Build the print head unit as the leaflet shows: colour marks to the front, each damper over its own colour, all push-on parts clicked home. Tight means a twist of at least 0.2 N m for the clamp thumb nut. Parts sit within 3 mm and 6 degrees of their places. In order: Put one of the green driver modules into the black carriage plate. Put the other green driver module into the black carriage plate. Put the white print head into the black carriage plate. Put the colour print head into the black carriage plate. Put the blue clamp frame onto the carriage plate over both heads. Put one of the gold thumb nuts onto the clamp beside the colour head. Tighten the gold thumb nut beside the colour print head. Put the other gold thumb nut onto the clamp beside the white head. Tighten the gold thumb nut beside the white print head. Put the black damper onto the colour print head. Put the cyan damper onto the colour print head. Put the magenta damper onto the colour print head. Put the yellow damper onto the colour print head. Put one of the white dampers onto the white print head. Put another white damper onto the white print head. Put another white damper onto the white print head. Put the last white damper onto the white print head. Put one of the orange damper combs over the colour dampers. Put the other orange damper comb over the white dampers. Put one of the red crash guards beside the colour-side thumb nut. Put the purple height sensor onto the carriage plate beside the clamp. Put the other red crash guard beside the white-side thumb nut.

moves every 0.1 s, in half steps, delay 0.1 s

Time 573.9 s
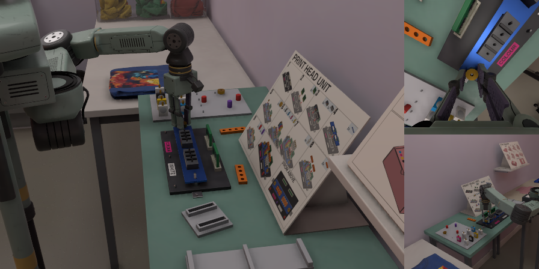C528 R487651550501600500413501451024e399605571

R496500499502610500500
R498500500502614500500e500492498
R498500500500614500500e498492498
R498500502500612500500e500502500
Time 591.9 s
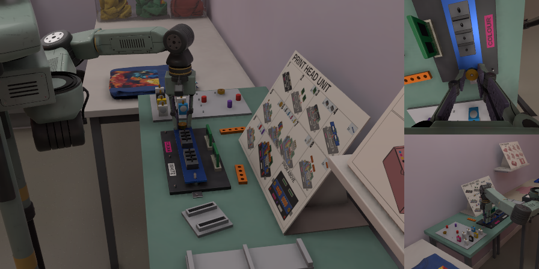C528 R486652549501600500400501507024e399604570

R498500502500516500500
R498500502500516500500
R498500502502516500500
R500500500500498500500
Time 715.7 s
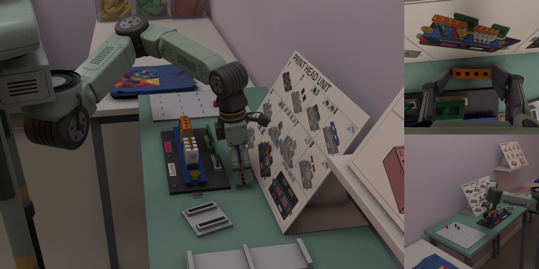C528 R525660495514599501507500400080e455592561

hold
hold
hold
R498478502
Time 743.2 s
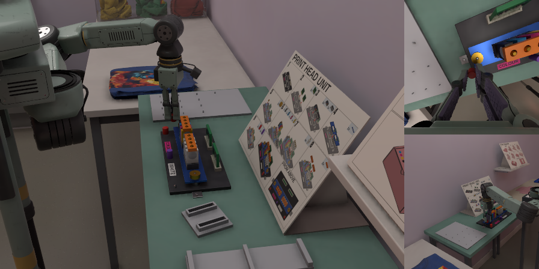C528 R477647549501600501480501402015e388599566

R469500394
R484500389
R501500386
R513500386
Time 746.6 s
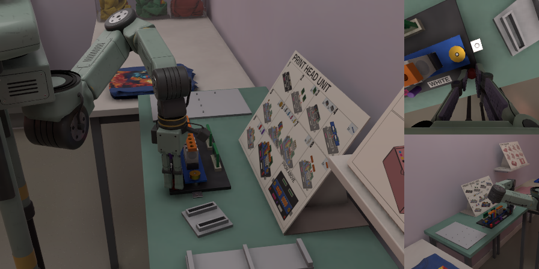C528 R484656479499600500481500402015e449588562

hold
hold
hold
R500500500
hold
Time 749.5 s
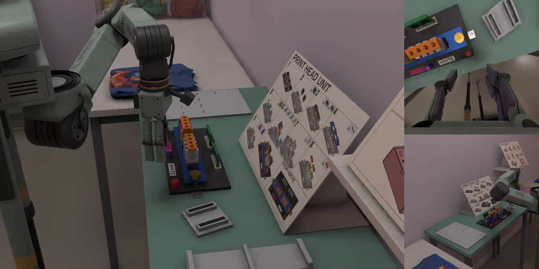C528 R474629478501600500481500402069e442581561

R476492497
hold
R498502500
hold
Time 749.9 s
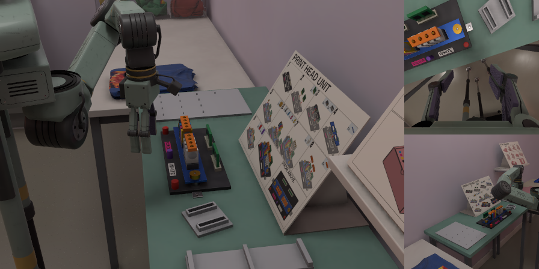C528 R470626477500600500481500402075e441580561

hold
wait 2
R500504500
hold
hold
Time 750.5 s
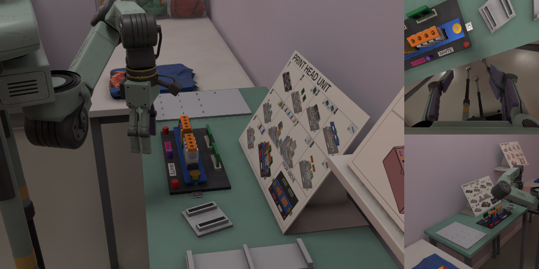C528 R469627477500600500481500402075e441581562

hold
hold
hold
hold
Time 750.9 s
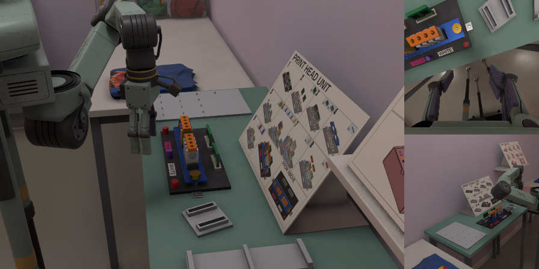C528 R469627477500600500481500402075e441581562

hold
hold
hold
hold
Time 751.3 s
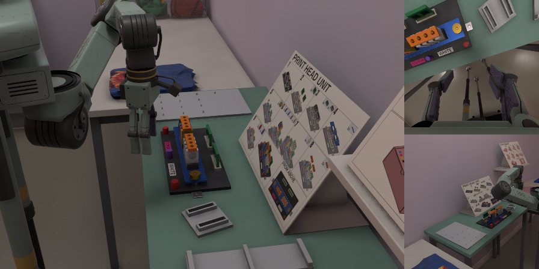C528 R469627477500600500481500402075e441581562

done
